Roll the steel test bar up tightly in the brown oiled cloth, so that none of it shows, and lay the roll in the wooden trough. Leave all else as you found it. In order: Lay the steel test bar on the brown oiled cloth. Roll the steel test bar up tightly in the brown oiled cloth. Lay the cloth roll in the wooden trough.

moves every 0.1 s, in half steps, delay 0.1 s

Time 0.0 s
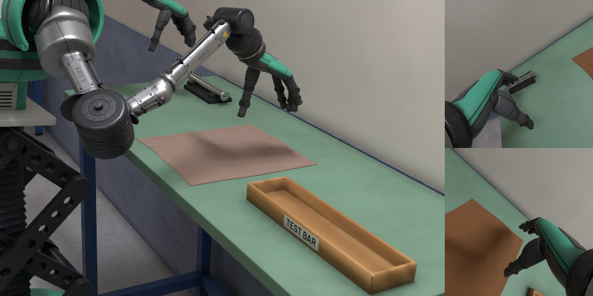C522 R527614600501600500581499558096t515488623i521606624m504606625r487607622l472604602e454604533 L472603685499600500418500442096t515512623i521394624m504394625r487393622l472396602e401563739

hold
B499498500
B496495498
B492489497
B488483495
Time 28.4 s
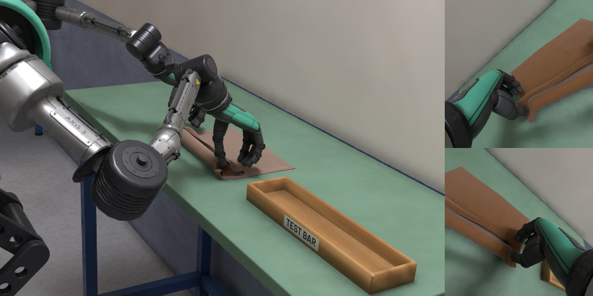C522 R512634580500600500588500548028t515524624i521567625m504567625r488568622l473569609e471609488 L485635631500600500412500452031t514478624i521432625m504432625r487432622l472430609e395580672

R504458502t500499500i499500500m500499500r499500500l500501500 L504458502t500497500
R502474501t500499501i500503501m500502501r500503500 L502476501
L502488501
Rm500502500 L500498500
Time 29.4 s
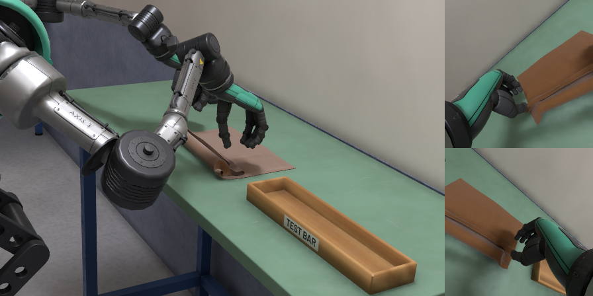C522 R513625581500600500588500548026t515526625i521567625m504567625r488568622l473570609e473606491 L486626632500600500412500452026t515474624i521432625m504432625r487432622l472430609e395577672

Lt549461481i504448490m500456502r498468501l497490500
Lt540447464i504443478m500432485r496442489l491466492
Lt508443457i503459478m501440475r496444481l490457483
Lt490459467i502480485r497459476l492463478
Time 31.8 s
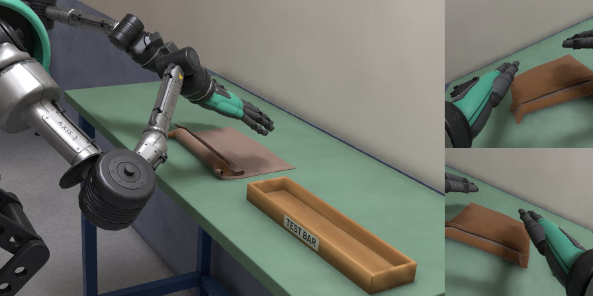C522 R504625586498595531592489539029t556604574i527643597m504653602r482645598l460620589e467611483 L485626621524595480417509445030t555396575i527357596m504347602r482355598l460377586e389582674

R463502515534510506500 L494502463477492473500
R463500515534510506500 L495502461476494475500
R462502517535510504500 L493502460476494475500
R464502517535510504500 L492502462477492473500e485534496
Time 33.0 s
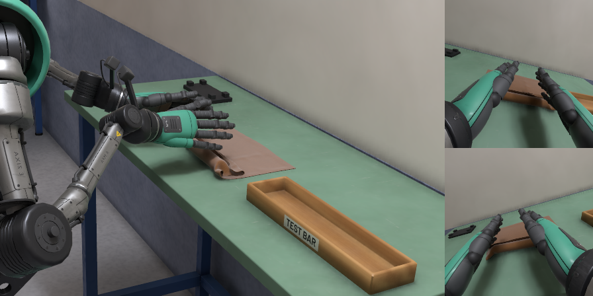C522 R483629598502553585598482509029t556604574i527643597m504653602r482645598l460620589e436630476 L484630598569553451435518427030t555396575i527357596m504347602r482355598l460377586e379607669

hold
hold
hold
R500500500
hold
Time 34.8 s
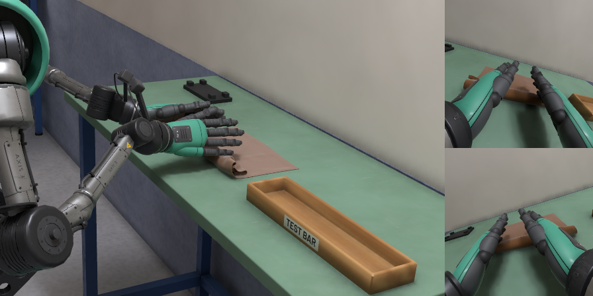C522 R491634604503552586598480509029t556604574i527643597m504653602r482645598l462624584e436633483 L493635601570552451435519427030t555396575i527357596m504347602r482355598l461378585e383611665

R559512530l495500497 L557510529
R558516532l496500499 L557510529
R558516532l497501499 L561512530l498501501
R560518532l498500501 L561514530
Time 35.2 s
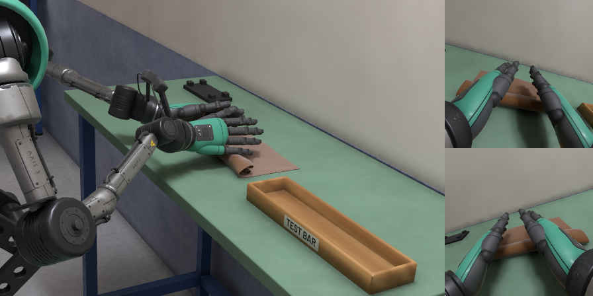C522 R501635610503552585598480509029t556604574i527643597m504653602r482645598l458623581e443633490 L504636606570552452435520427030t555396575i527357596m504347602r482355598l460378585e388610663

R558518532l498499502 L561514530l499501501
R558516532l499499503 L557514529
R556514531l500499502 L557512529494498498500l501499500
R557516529l501499502 L557512529l502499499
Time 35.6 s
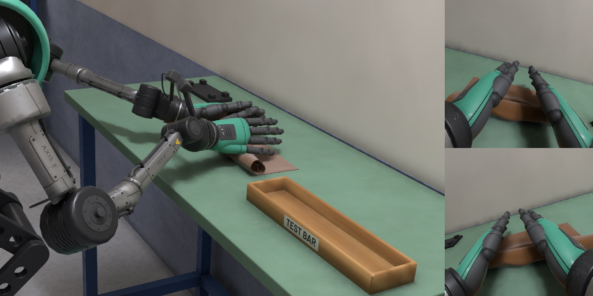C522 R513636616503553585598480509029t556604574i527643597m504653602r482645598l456624583e451631498 L516637612570553451434519427030t555396575i527357596m504347602r482355598l458379586e394609660

R558518532l503499502 L559514530l502499499
R558520532 L559514530
R558518532 L559516530l501501501
R549516528l501500500 L550514526l500498497
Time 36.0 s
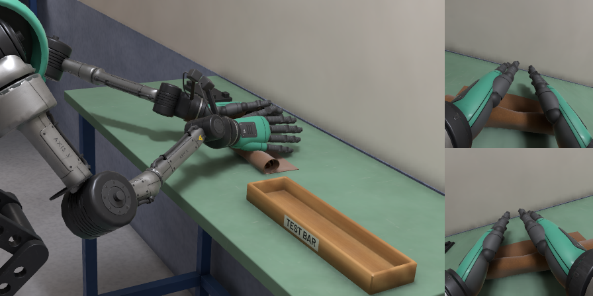C522 R524637622503553585598481509029t556604574i527643597m504653602r482645598l459623585e458628505 L527638617570553452435519427030t555396575i527357596m504347602r482355598l461379588e401607656

R537514520 L540512519
R521512511 L521508511
R508512506 Ll499497496
L502504501l499497496
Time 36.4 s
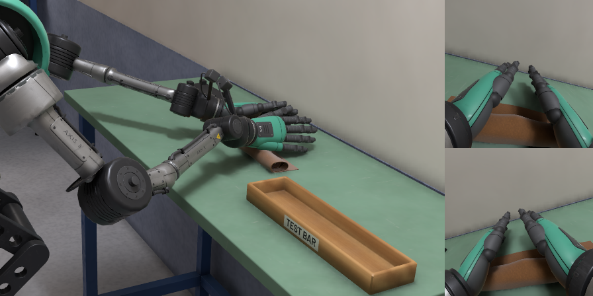C522 R532638626502553584598482509029t556604574i527643597m504653602r482645598l460623585e462625511 L535639621569553451435518427030t555396575i527357596m504347602r482355598l461380589e406606652

hold
hold
R494478498 L494472498l499498497
R482450490 L481444489e486482529
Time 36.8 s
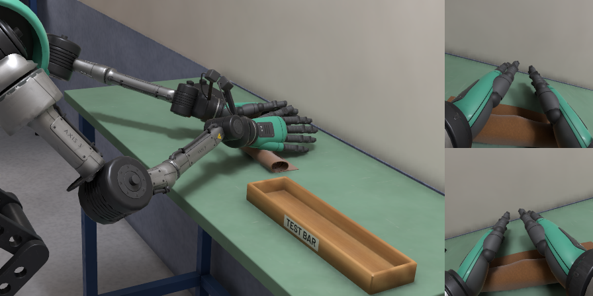C522 R532638626502553584598482509029t556604574i527643597m504653602r482645598l460623585e462625511 L535639621570553451435518426030t555396575i527357596m504347602r482355598l461379588e406606652

R452442471 L447438475e465488541
R419460450 L414460461e444502544
R400474438 L394476452e435514540
R402480439 L395484451e438514532
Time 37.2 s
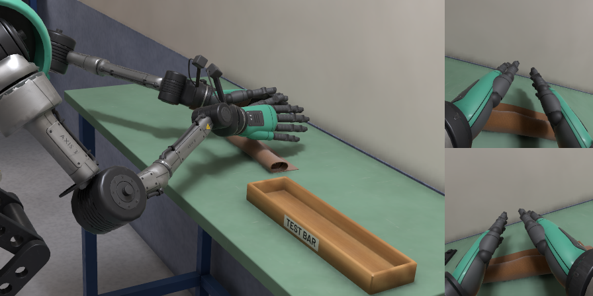C522 R523629621502552586598482508029t556604574i527643597m504653602r482645598l460623585e458627504 L526630617571551451436518426030t555396575i527357596m504347602r482355598l461379588e400604660

R421500451 L415504459e450516520
R444518467 L442518473
R472520484 L470520485
R489510495
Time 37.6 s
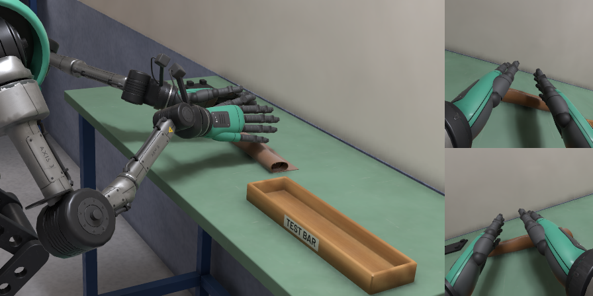C522 R507628611503551586598481508029t556604574i527643597m504653602r482645598l460623585e448631492 L508629610571551452436519426030t555396575i527357596m504347602r482355598l461379588e390607664

L498502499
hold
hold
hold
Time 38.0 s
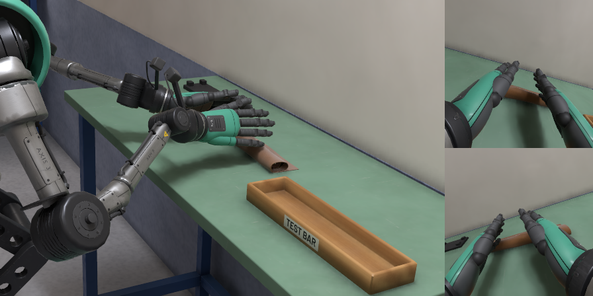C522 R506629610502551586598482508029t556604574i527643597m504653602r482645598l460623585e447632491 L507630609571551451435518426030t555396575i527357596m504347602r482355598l461379588e388608664

hold
L500502500
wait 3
R502504501 L504504500
R507512505 L510512502
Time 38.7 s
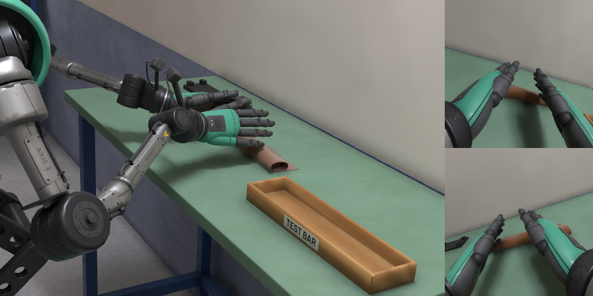C522 R506629610502551586598482508029t556604574i527643597m504653602r482645598l460623585e447632491 L507631609571551451435518426030t555396575i527357596m504347602r482355598l461379588e388608664

R508516508 L510518502
R503516508 L506518501
R498514506 L503514499l499501500
R496512505 Ll498501500
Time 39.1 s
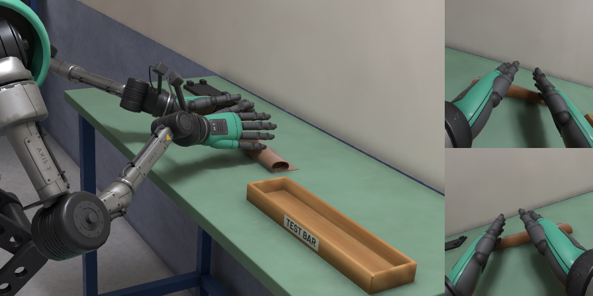C522 R507632611503551586598481508029t556604574i527643597m504653602r482645598l461624584e447632492 L509633609571551451435519426030t555396575i527357596m504347602r482355598l462378587e389610663

R501510507l498498502 L506506502l496501500
R514508513l497497503 L515508506l495501499
R529510519 L531508513l494498495
R542512524l496496504 L543512521l494501498
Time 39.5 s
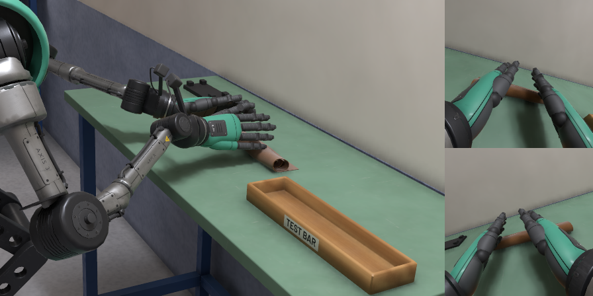C522 R507633612503551586598480508029t556604574i527643597m504653602r482645598l462625583e447633494 L510633610571551452436520426030t555396575i527357596m504347602r482355598l464379587e390610662

R549514528l495496504 L553512525l493498494
R553514529l495496505 L555512530l494499494
R553516529l494496504 L555512530l494499496
R554518532l494496504 L554512532l496497495
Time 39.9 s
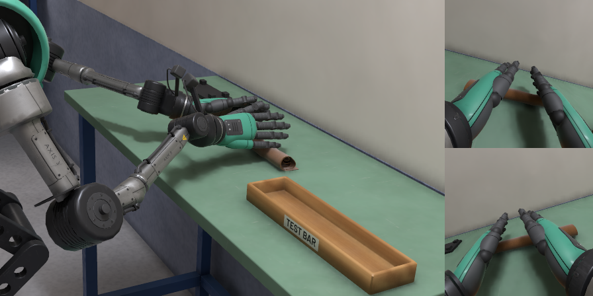C522 R516633617504552585597479508029t556604574i527643597m504653602r482645598l462624584e452631500 L519635613571552451435520427030t555396575i527357596m504347602r482355598l460376582e395609659

R554520532l494496504 L555514530l497500501
R555520530l494497503 L556514531
R553518529 L555514530l498503505
R553518529 L554514527l499504506
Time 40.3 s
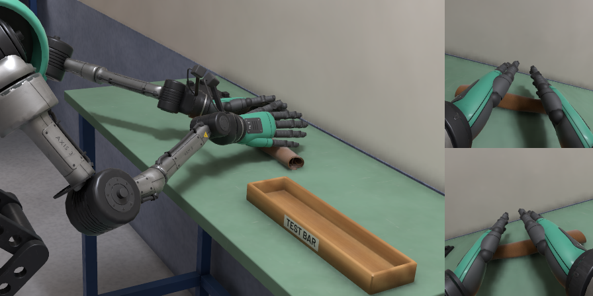C522 R527634623504553585597479509029t556604574i527643597m504653602r482645598l460623585e459627507 L530636619570552452435520427030t555396575i527357596m504347602r482355598l458374579e402607655

R547518527l497498501 L548512525
R537516520l498498501 L540510519l500502503
R525514513l499500500 L526510511l501501501
Rl500501499 L513510506l502500501
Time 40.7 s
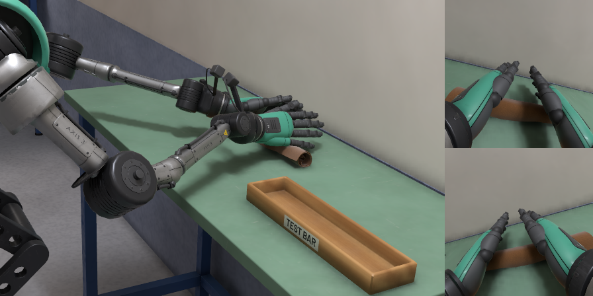C522 R536635628503553585597480509029t556604574i527643597m504653602r482645598l457620587e464623514 L539637624570552452435519427030t555396575i527357596m504347602r482355598l457378585e409605651

Rl501501499 Ll502499500
Rl502501499 Ll502499500
Rl502501499
Rl502501499 Ll501500499
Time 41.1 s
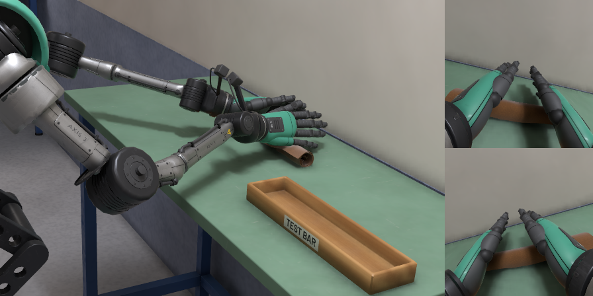C522 R537635628503553585598480509029t556604574i527643597m504653602r482645598l458622586e465622515 L540637624570553452435519426030t555396575i527357596m504347602r482355598l459377585e410604650

R507500494 L499496506l500499498
R516474478l501500499 L491470522l500500499
R520454467499498502500l501500499 L483452534498502499500
R515450465488492497500 L480450531508508506500l500501501
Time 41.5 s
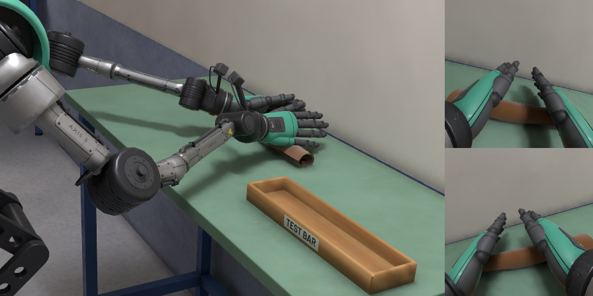C522 R539634626503553585598481508029t556604574i527643597m504653602r482645598l460622586e465622514 L539635626570553452435519426030t555396575i527357596m504347602r482355598l460377584e409603652

R506468470478486495500l500501500 L481466520518514514500e499418543
R504482476471482492500 L486480513524518521500
R503492482466480492500 L488490512525520524500
R503494484465480491500 L489494511527520524500
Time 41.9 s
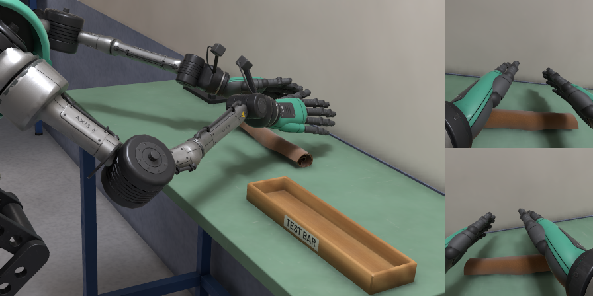C522 R540627620498563578596480518029t556604574i527643597m504653602r482645598l460623585e473613507 L536628631562563452428520433030t555396575i527357596m504347602r482355598l460377585e408589660

R503496484465480491500 L487494510527520523500
R500494485465480489500 L486494507529520523500
R498496484467480490500 L485494509528520525500
R498496484466480492500e518460508 L488494508528518525500
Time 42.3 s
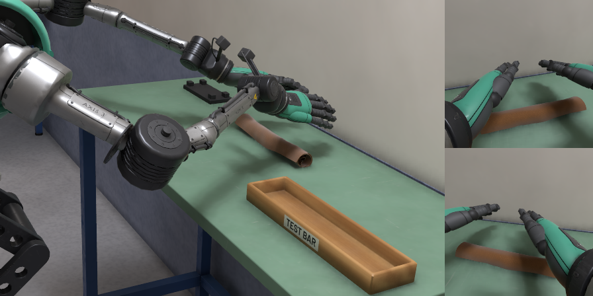C522 R541627616493580559591481536029t556604574i527643597m504653602r482645598l460623585e478604506 L533628633544580459417519448030t555396575i527357596m504347602r482355598l460378585e411572661

R501498483465480491500 L488496508527518524500
R500496485465480491500 L487498505527520523500
R498500484465480491500 L486498507527520523500
R499498487465480489500 L487498505529520523500
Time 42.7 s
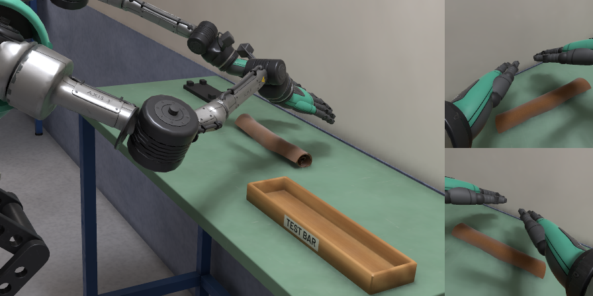C522 R541627612492592537584486552029t556604574i527643597m504653602r482645598l460623585e481597508 L530628636526592471408514463030t555396575i527357596m504347602r482355598l460378585e414563657

R499498487467482490500 L487498505527518523500
R498498488473486493500 L489498504522516520500
R498498490480490496500 L494498504516512513500
L497500501
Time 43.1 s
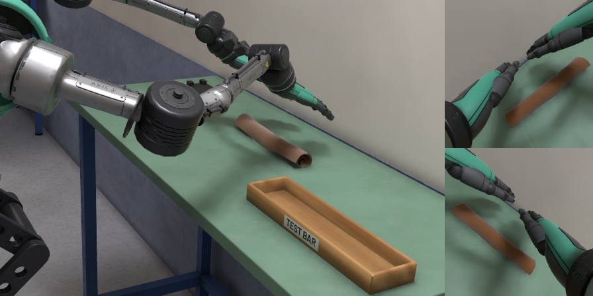C522 R540627609494599515576495564029t556604574i527643597m504653602r482645598l460623585e483592512 L527628638509599486403505476030t555396575i527357596m504347602r482355598l460378585e417562654

hold
hold
L498500499
hold
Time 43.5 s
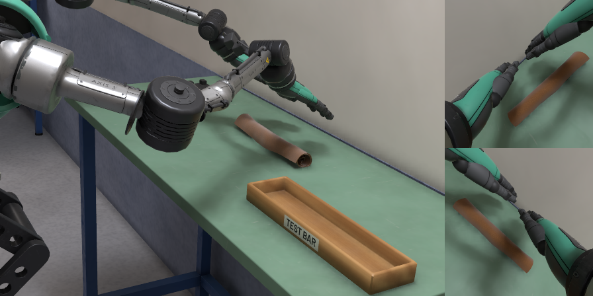C522 R540627608494599510575497566029t556604574i527643597m504653602r482645598l460623585e483591513 L526628638506599489402503479030t555396575i527357596m504347602r482355598l460378585e417562653

Lt509506503i499504505m500502502
Lt522530518i497510511m500512510r501505505l501501501
Lt516559536i496525521m500525518r503515513l503504506
Lt484582544i495531522m499533517r504522517l507511512
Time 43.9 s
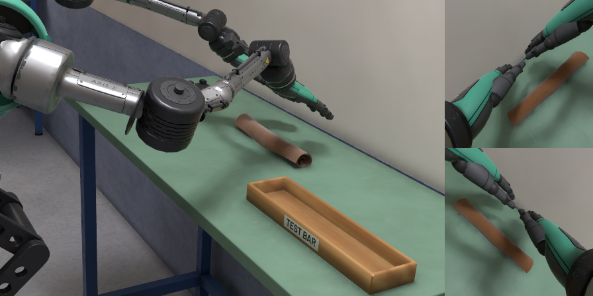C522 R540627608494599511575497566029t556604574i527643597m504653602r482645598l460623585e483591513 L526628638506599489402503479039t572414586i525364605m505355609r483358601l461378586e417562653

Lt446585531m499528512r503524515l510518516
Lt448554514i498514507m500520506r502517509l508511509
Lt469531499m500512502r501515506
Lt488513497m500506501r501509503l502502502
